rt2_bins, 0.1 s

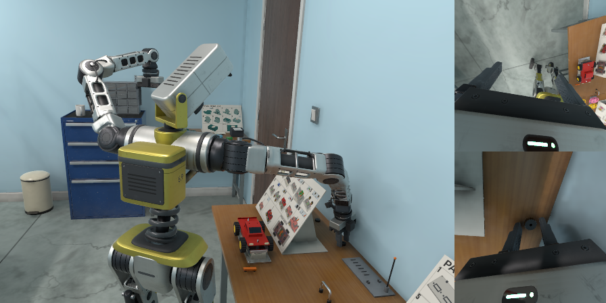R 437 -574 21, 18 -13 -98, 81 -55 22, 37. L 420 312 518, 0 0 -100, 0 -100 0, 110. Base. Camera -852 -499 721, 91 31 -27, 34 -94 4

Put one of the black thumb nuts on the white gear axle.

0 128 128 128 128 128 128 255 128 128 128 128 128 128 0 128 128 128
